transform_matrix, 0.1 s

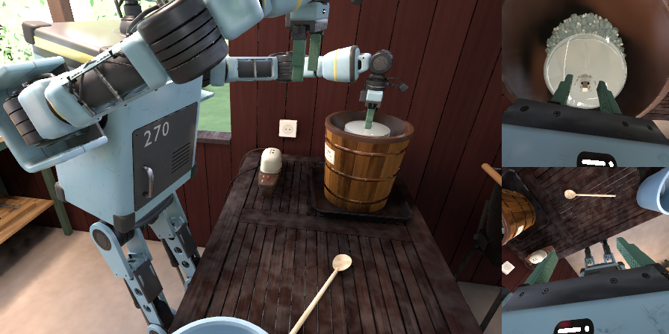R 430 39 561, 0 0 -100, 0 -100 0, 110. L 556 512 309, -2 0 -100, 5 -100 0, 46. Base. Camera 585 -594 675, -36 81 -47, 92 40 0
right matrix: 1.000 0.001 -0.004 0.430 0.001 -1.000 -0.001 0.039 -0.004 0.001 -1.000 0.561; gripper: 0.110
left matrix: 0.999 0.051 -0.017 0.556 0.051 -0.999 0.000 0.512 -0.017 -0.001 -1.000 0.309; gripper: 0.046
base: 0.000 0.000 0.000

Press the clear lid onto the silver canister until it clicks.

right matrix: 1.000 0.001 -0.003 0.430 0.001 -1.000 -0.001 0.039 -0.003 0.001 -1.000 0.561
left matrix: 0.999 0.051 -0.018 0.556 0.051 -0.999 0.000 0.512 -0.018 -0.001 -1.000 0.309
